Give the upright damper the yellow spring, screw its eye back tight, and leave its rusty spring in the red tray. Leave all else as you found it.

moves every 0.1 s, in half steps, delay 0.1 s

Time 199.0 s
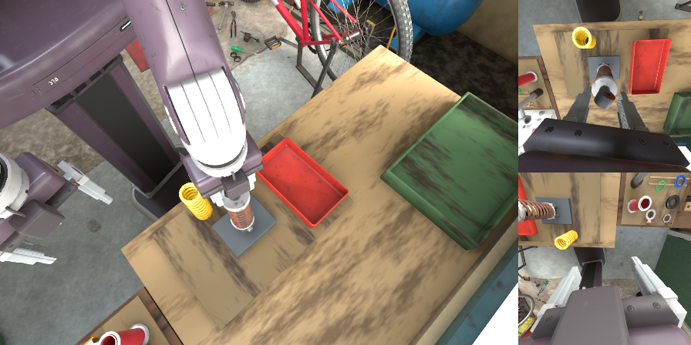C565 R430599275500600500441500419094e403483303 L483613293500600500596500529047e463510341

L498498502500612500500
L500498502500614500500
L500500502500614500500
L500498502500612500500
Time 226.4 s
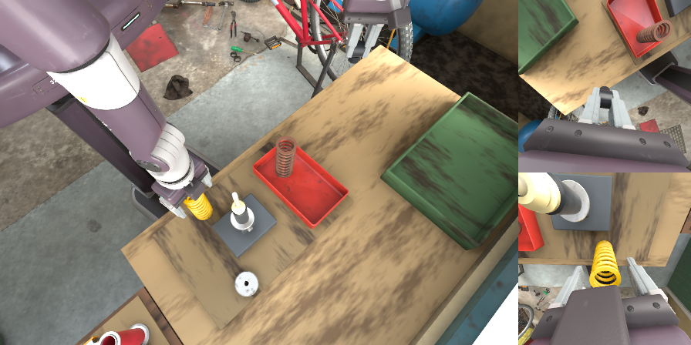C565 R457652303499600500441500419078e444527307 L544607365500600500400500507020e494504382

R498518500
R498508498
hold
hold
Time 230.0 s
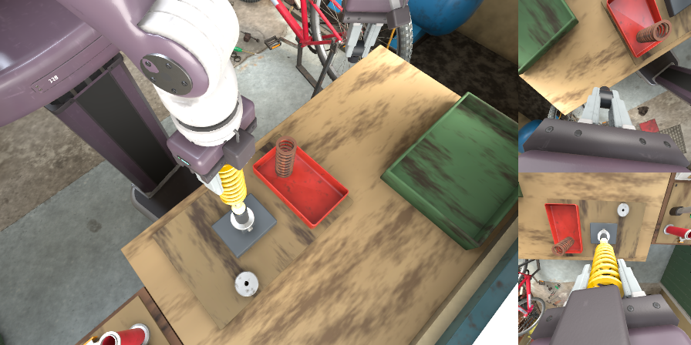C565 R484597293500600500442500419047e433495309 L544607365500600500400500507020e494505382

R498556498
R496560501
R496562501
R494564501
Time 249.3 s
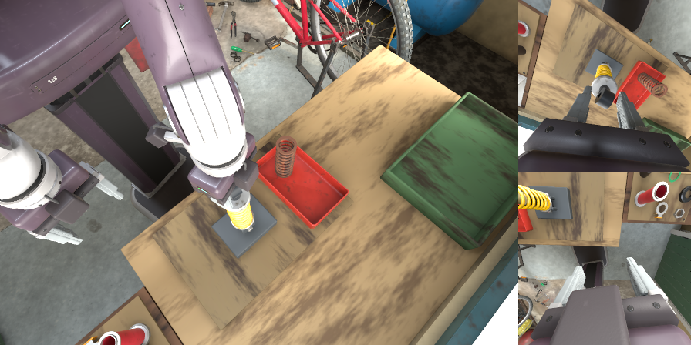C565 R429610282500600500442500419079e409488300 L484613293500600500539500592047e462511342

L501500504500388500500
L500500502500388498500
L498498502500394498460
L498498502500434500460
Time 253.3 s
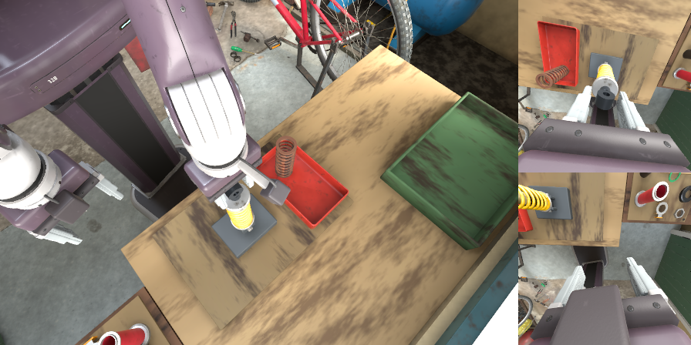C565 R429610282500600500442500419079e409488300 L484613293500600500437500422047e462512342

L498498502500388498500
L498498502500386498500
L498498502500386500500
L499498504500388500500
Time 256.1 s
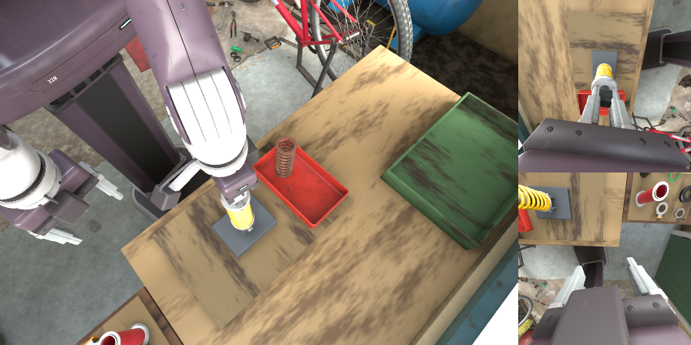C565 R429610282500600500442500419079e409488300 L484613293500600500462500592020e462512342

L498500502500612500500
L498500502500614502500
L498500502500614502500
L499500504500612502500
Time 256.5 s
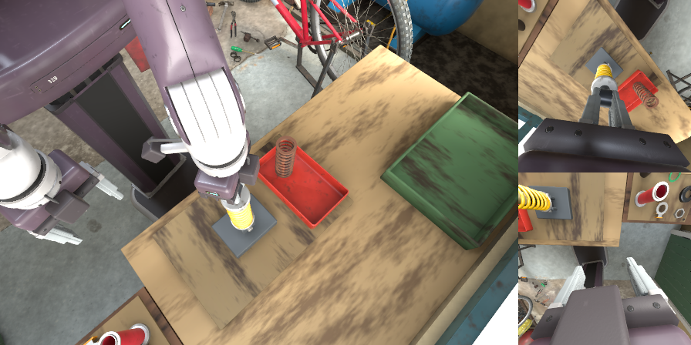C565 R429610282500600500442500419079e409488300 L484613293500600499545500589020e462512342

L499500504500612502500
L499500504500614502500
L499500504500614502500
L499500504500612502500
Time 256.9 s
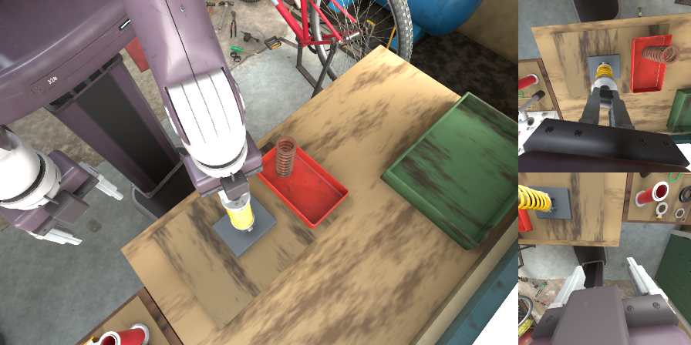C565 R429610282500600500442500419079e409488300 L484613292500600499597500525020e462512342

L501500504500612502500
L501500504500614502500
L501500504500614502500
L501500504500612502500
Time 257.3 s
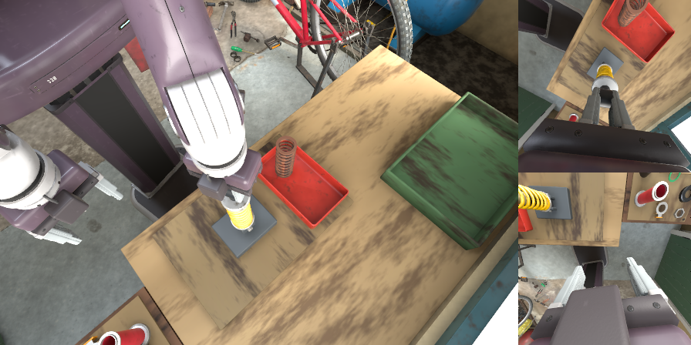C565 R428610282500600500442500419079e409488300 L483613293500600499582499443020e462512342

L501500504500612502500
L501500504500614502500
L501500504500614502500
L503500504500612502500
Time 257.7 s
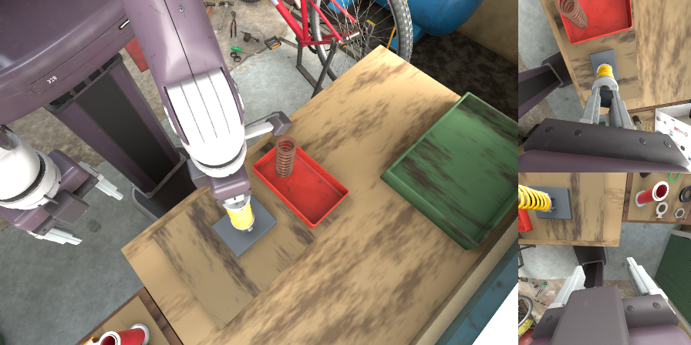C565 R429610282500600500442500419079e409488300 L483613293500600499511499401020e462512342

L503500504500612502500
L503500504500614502500
L503500504500614502500
L502498502502588502500
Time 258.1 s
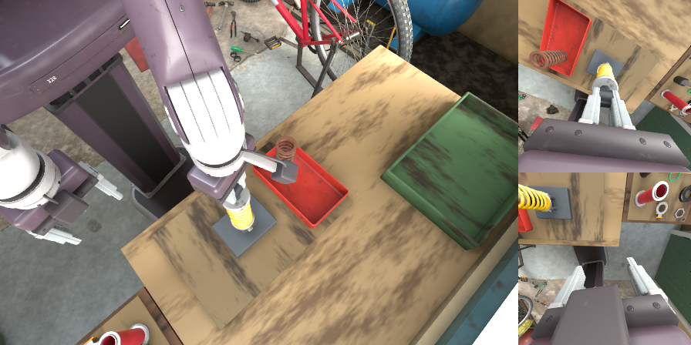C565 R428610282500600500442500419079e409488300 L483613293500600499432500427020e462512342

L502498502502542500500
hold
L502498502500500500500
hold
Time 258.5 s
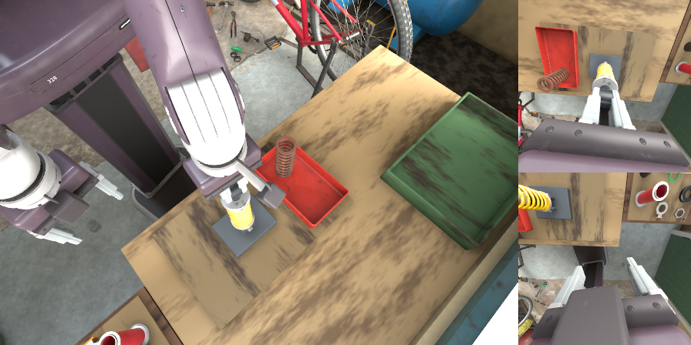C565 R429610282500600500442500419079e409488300 L483613293500600500420500441020e462512342

hold
L502498502500500500527
hold
hold
L498498502
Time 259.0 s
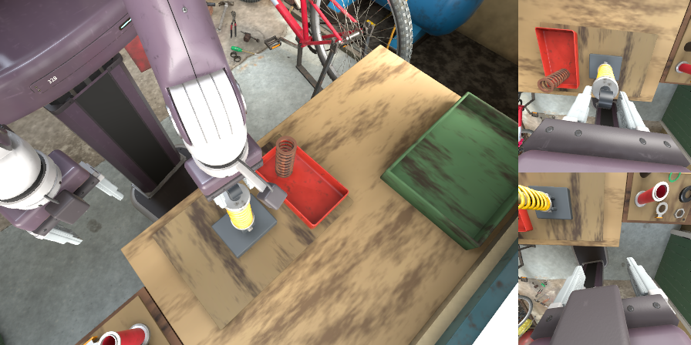C565 R429610282500600500442500419079e409488300 L484614293500600500419500441047e463512342

L496498503500474500500
L498498502500428500500
L498498502500396500500
L500498502500388498500
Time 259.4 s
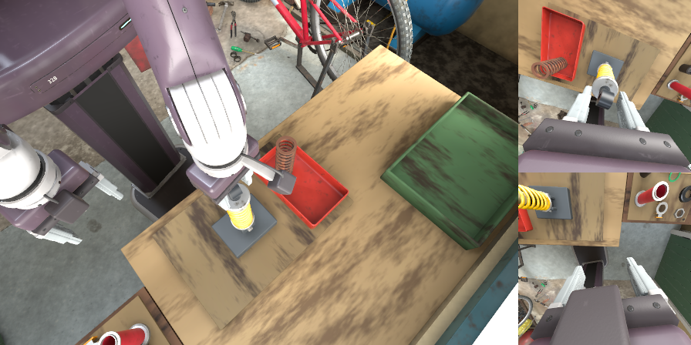C565 R429610282500600500442500419079e409488300 L484614293500600500454499411047e463512342

L500498502502388498500
L498498502502386500500
L498498502500386500500
L501498504500388498500
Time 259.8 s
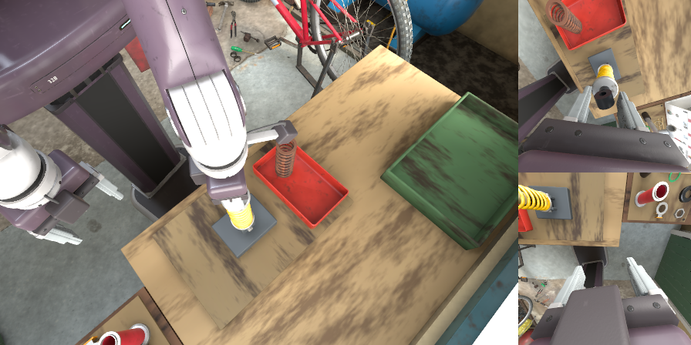C565 R429610282500600500442500419079e409488300 L484613293500600500537500407047e462512342

L499498504500388498500
L498498502500386500500
L498498502500386500500
L500498502500388500500
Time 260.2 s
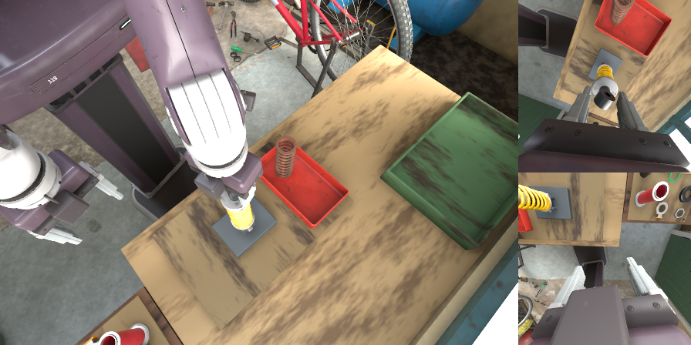C565 R429610282500600500442500419079e409488300 L484613293500600500595500468047e462512342

L498498502500388500500
L499498504500386500500
L499498504500386500500
L500498502502388500500
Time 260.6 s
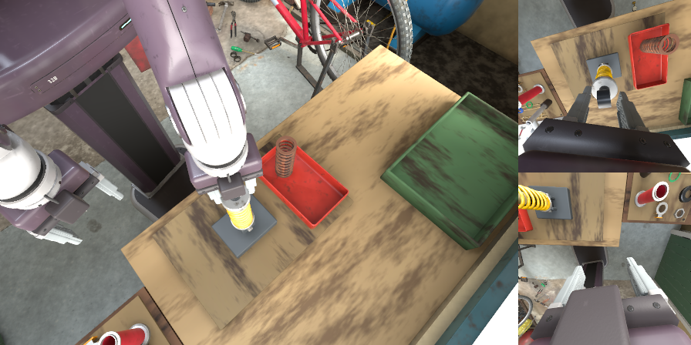C565 R429610282500600500442500419079e409488300 L484613293500600499586500550047e462512342

L500498502502388500500
L498498502500388498500
L498498502500386498500
L498498502500386498500
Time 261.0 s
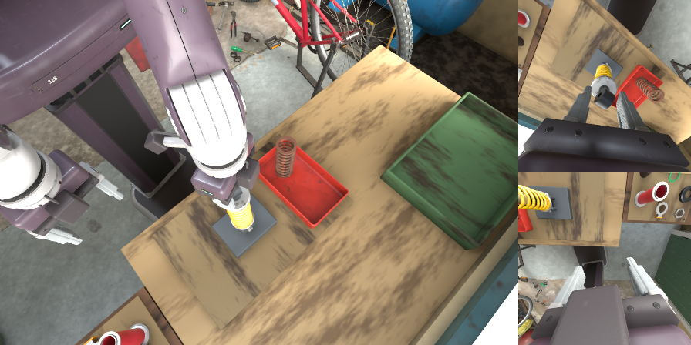C565 R429610282500600500442500419079e409488300 L484613293500600500519500598047e462512342

L500498502500388498500
L500498502500388500500
L500498502500412500460
L498500502500458498460
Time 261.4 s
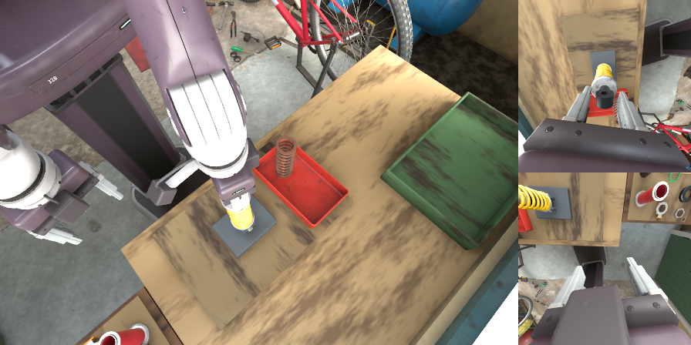C565 R429610282500600500442500419079e409488300 L484613293500600500444499583045e463512341

L498500502498490498460
L500498502498500500490
L498498502500526500490
L498498502500572500490
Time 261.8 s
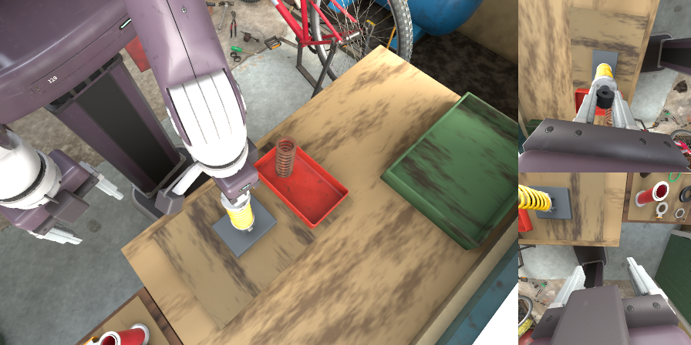C565 R429610282500600500442500419079e409488300 L484613293500600500446500584029e462512342

L498498502498604502500
L498498502498614502500
L498498502500612502500
L498498502500612502500
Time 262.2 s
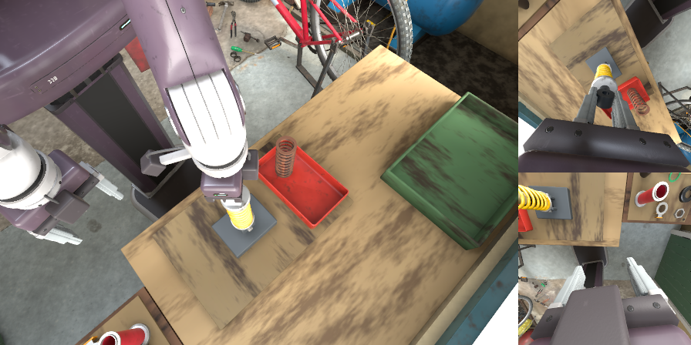C565 R429610282500600500442500419079e409488300 L484613293500600500524500597029e462512342

L499498504500614502500
L499498504500614502500
L499498504500612502500
L499498504500612502500
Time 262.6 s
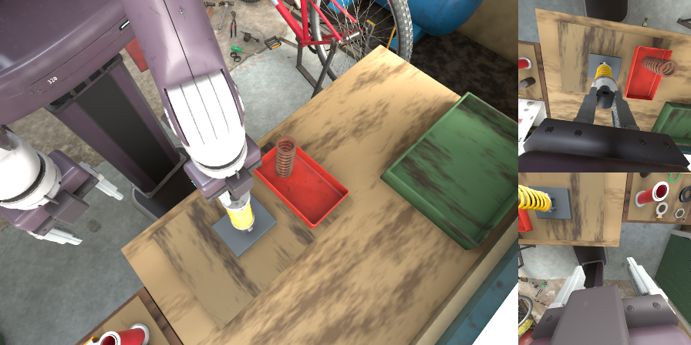C565 R429610282500600500442500419079e409488300 L484613293501600500589500545029e462512342

L499498504500614502500
L499498504500614502500
L501498504500612502500
L501498504500612502500
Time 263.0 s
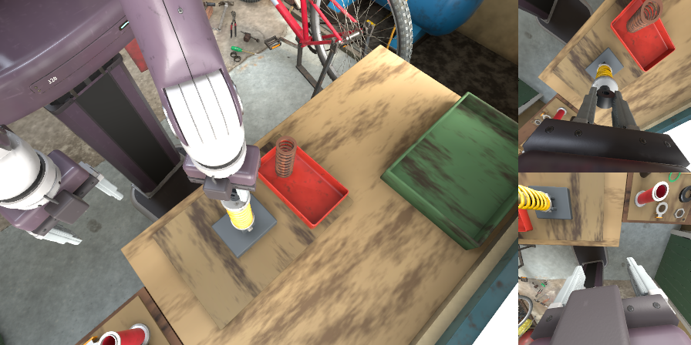C565 R429610282500600500442500419079e409488300 L483614292501600499593499462029e462512342

L501498504500614502500
L501498504502614502500
L501498504502612502500
L501498504502612502500
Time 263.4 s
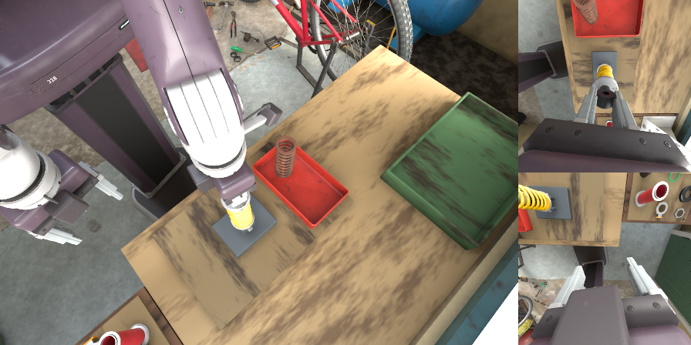C565 R429610282500600500442500419079e409488300 L483614293500600499532499405029e462512342

L501498504500614502500
L503498504500614502500
L503498504500612500500
L502498502500612500500
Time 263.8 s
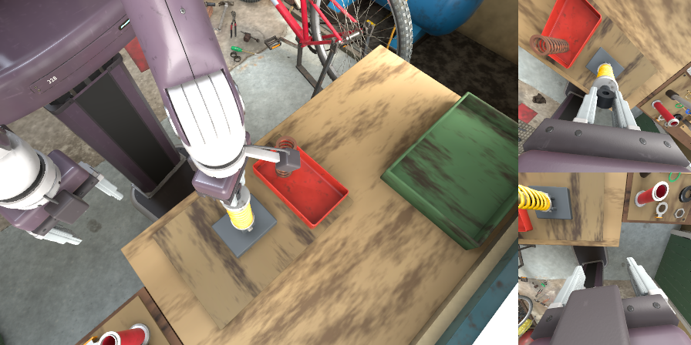C565 R428610282500600500442500419079e409488300 L483614293500600500459500409029e462512342

L502498502500588500500
L502498502500542500500
hold
hold
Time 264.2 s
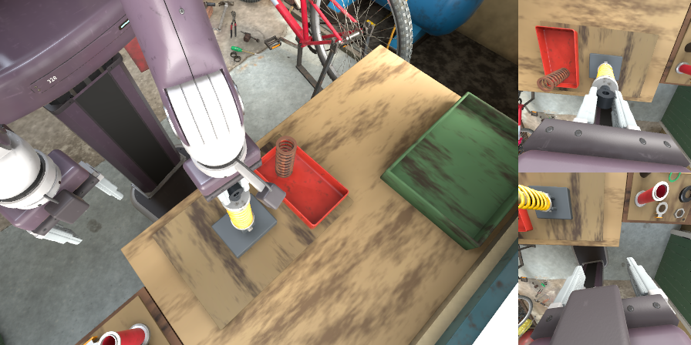C565 R429610282500600500442500419079e409488300 L483614293500600500420500440029e462512341

L500498502500500500518
hold
hold
hold
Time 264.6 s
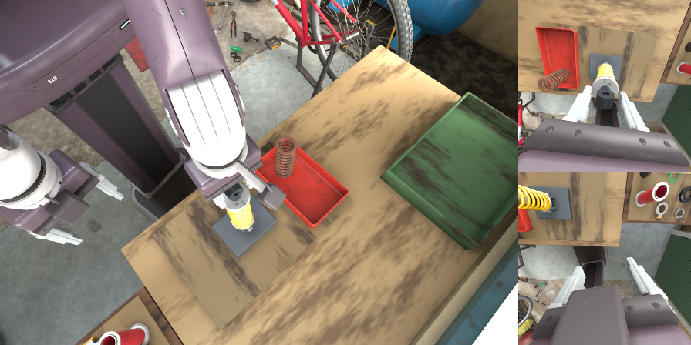C565 R429610282500600500442500419079e409488300 L484614293500600500420500440047e462512341

L498498502500492500500
L498498502500452500500
L500498502500410500500
L500498502500390500500
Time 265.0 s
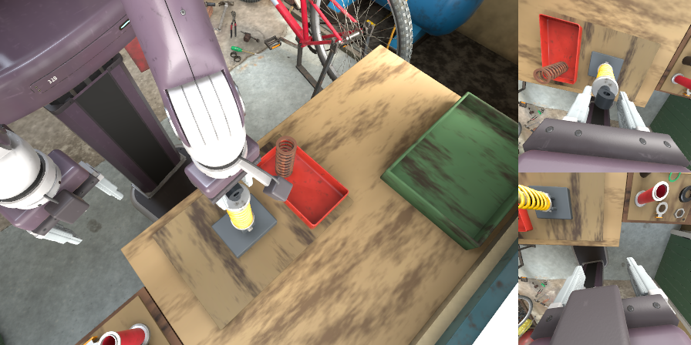C565 R429610282500600500442500419079e409488300 L484614293500600500445500416047e462512341

L500498502500386498500
L498498502500386498500
L499498504500388498500
L499498504500388500500
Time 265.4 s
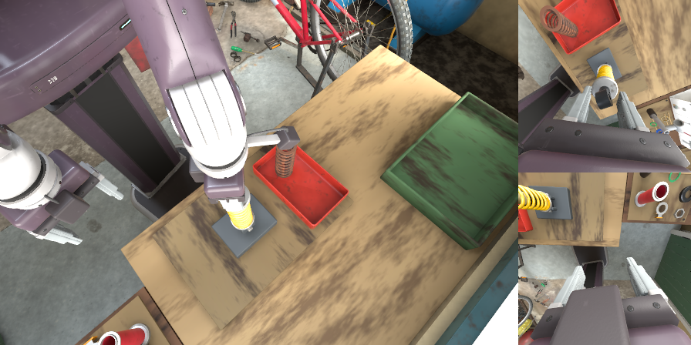C565 R429610282500600500442500419079e409488300 L484614293500600500527500404047e462512342

L498498502500388500500
L498500502500386500500
L498498502500386500500
L500498502502388500500
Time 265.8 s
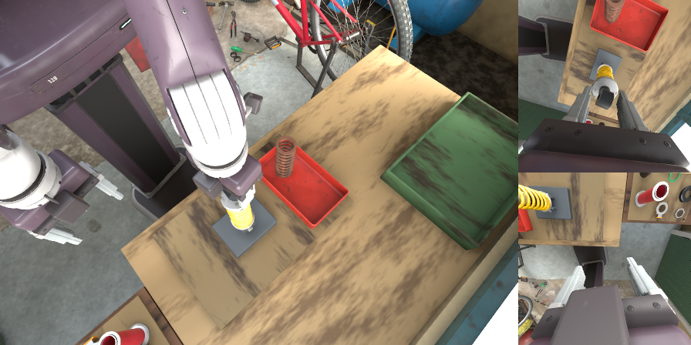C565 R429610282500600500442500419079e409488300 L484614293500600499591500458047e462512342

L500498502502388500500
L498498502500386498500
L498498502500386498500
L499498504500388500500
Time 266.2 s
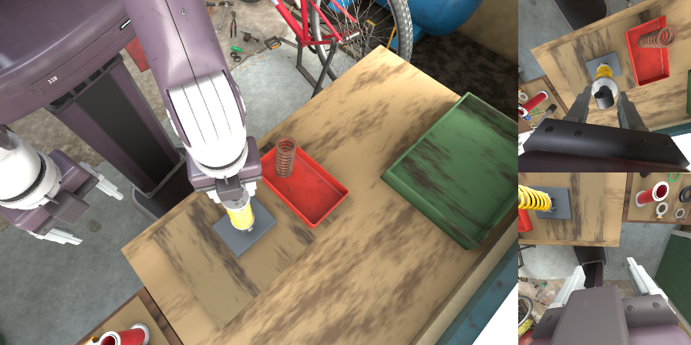C565 R429610282500600500442500419079e409488300 L484614293500600500595500531047e462512341

L501498504500388500500
L500498502500388498500
L498498502500388498500
L498498502500386500500
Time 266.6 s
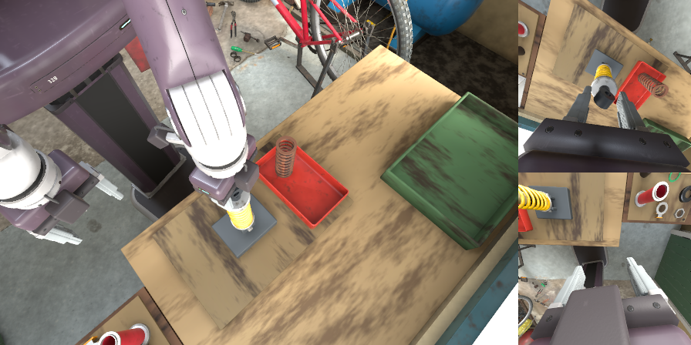C565 R429610282500600500442500419079e409488300 L484614293500600500539500592047e462512341

L498498502500386500500
L500498502500388498500
L500498502500396498460
L499498504500434500460
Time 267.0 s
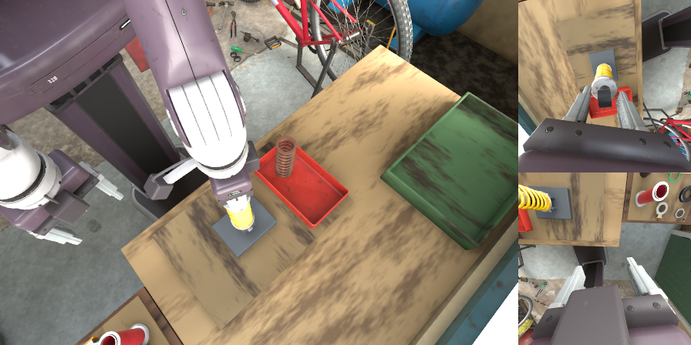C565 R429610282500600500442500419079e409488300 L484614293500600500449500586039e462512341

L499498504500476500461
hold
L498498502500510500500
L498498502500548500500
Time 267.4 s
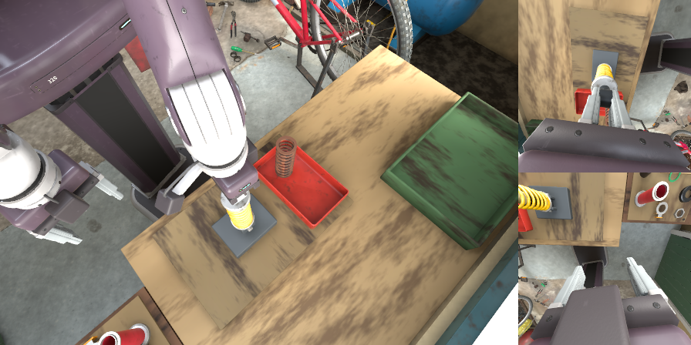C565 R429610282500600500442500419079e409488300 L484614293500600500442500581020e462512342

L498498502500590500500
L498498502500610502500
L498498502500614502500
L498498502500614502500
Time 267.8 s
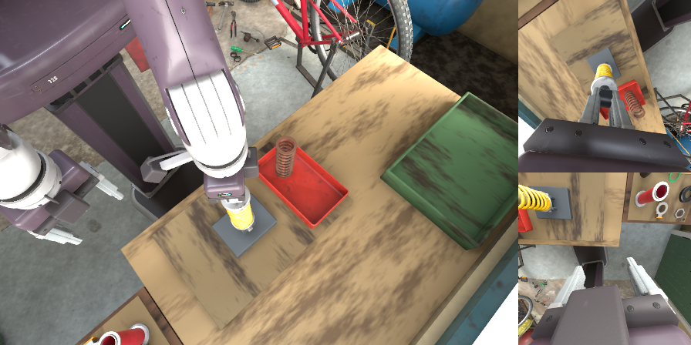C565 R429610282500600500442500419079e409488300 L484614293501600499514500599020e462512342

L499498504500612502500
L499498504500612502500
L499498504500612502500
L499498504502614502500
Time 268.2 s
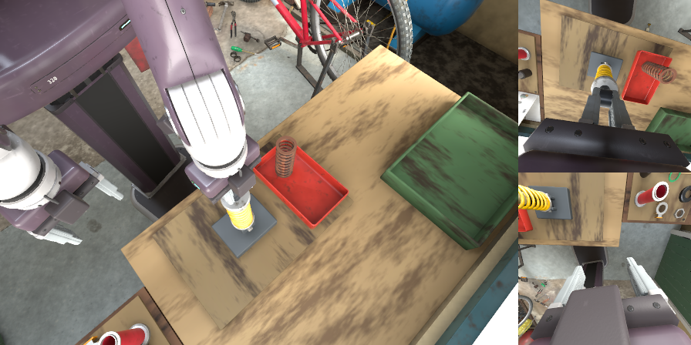C565 R429610282500600500442500419079e409488300 L484614293500600499584500555020e462512342

L499498504502614502500
L499498504502614502500
L501498504502612502500
L501498504502612502500
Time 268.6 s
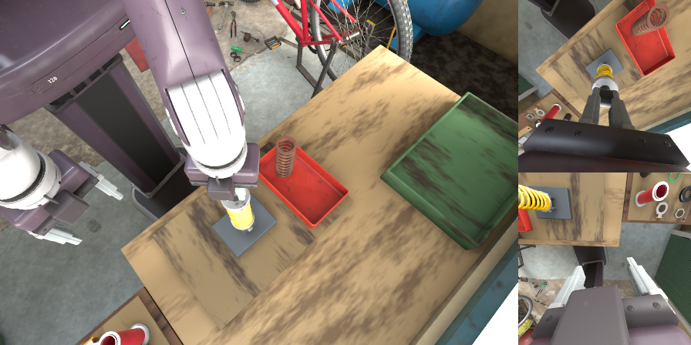C565 R429610282500600500442500419079e409488300 L484614292500600499596500472020e462512342

L501498504500614502500
L501498504500614502500
L501498504500612502500
L501498504500612502500
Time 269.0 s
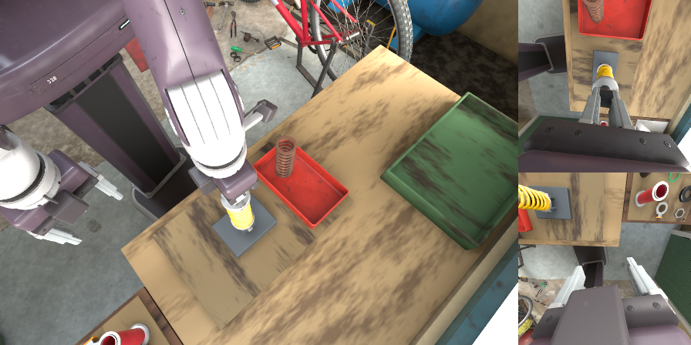C565 R428610282500600500442500419079e409488300 L483614293500600499551499414020e462512342

L501498504500614502500
L501498504500614502500
L501498504502614502500
L503498504502614502500
